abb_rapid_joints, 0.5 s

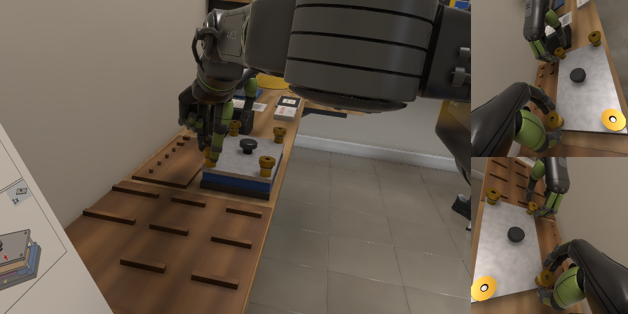R joints 108 51 -115 107 100 -40 -3, 485 -147 73, 0 0 -100, 59 81 0, 36, tips 14 21 124, 24 72 125, 6 72 125, -10 40 66, -21 39 59. L joints 97 37 -100 102 92 -46 3, 487 38 74, 0 0 -100, -47 88 0, 35, tips 15 -22 124, 24 -72 126, 6 -72 125, -10 -40 66, -21 -40 59. Torso joints 336. Base. Camera 330 717 327, 15 -92 -35, -98 -20 10
T_ROB_R: MoveAbsJ [108.2,51.3,-114.5,107.2,99.7,-40.1,-2.5], vmax, fine, tool0;
T_ROB_R: g_MoveTo 35.8;
T_ROB_R: Set_thumb [14.4,21.0,123.9];
T_ROB_R: Set_index [23.9,72.1,125.2];
T_ROB_R: Set_middle [5.9,71.6,125.0];
T_ROB_R: Set_ring [-10.0,40.5,66.0];
T_ROB_R: Set_little [-21.0,39.3,59.2];
T_ROB_L: MoveAbsJ [97.0,36.5,-99.8,101.9,91.9,-46.2,3.5], vmax, fine, tool0;
T_ROB_L: g_MoveTo 35.3;
T_ROB_L: Set_thumb [15.2,-21.7,124.3];
T_ROB_L: Set_index [23.6,-72.1,125.6];
T_ROB_L: Set_middle [6.2,-72.0,125.1];
T_ROB_L: Set_ring [-10.2,-40.0,65.9];
T_ROB_L: Set_little [-21.3,-39.6,59.1];
Set_torso [335.5];
Set_base [0.0,0.0,0.0];

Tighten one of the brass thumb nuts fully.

T_ROB_R: MoveAbsJ [108.2,51.3,-114.6,107.2,99.6,-40.0,-2.4], vmax, fine, tool0;
T_ROB_R: g_MoveTo 22.8;
T_ROB_R: Set_thumb [15.0,26.7,123.9];
T_ROB_R: Set_index [23.9,64.3,125.2];
T_ROB_R: Set_middle [5.9,63.8,125.0];
T_ROB_R: Set_ring [-10.1,40.5,65.4];
T_ROB_R: Set_little [-21.4,39.3,58.5];
T_ROB_L: Set_thumb [15.8,-21.9,124.1];
T_ROB_L: Set_index [24.0,-72.2,125.5];
T_ROB_L: Set_middle [6.3,-72.3,125.0];
T_ROB_L: Set_ring [-10.3,-40.7,65.3];
T_ROB_L: Set_little [-21.6,-39.6,58.4];
Set_base [0.1,0.0,0.0];
